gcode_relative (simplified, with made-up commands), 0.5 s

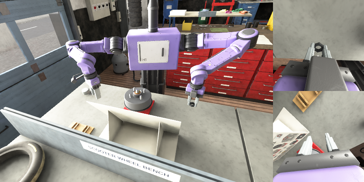R 381 -340 172, 0 0 -100, -72 -69 0, 46. L 350 237 78, 0 1 -100, -44 -90 -1, 29. Base. Camera 1030 -16 672, -80 -10 -59, -8 99 -7

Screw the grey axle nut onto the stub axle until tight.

T2 G91 G1 X-8.9 Y-109.1 Z43.3 A0.2 B0.1 C22.8 S0.0
